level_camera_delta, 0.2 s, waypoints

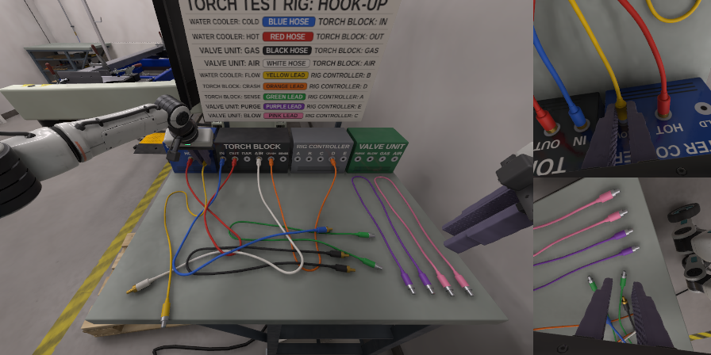R 334 304 193, -17 98 10, -51 0 -86, 27. L -221 409 567, 0 88 47, -100 0 0, 14. Base. Head -2 41. Camera 485, 0 65 76, 100 0 0

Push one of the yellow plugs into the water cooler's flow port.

R500500500 L500501499499500500513 B500500500 E501502
